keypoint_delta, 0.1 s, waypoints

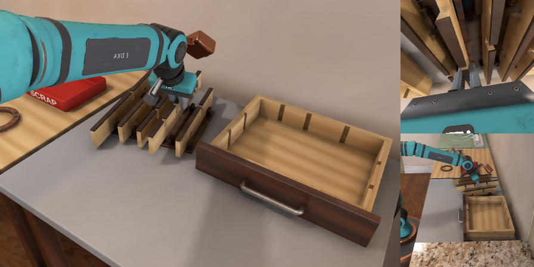R -38 519 793, 14 91 40, -94 0 33, 12. Camera 588, 2 62 79, 100 -4 0

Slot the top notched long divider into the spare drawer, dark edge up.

R508440496488500501511500493
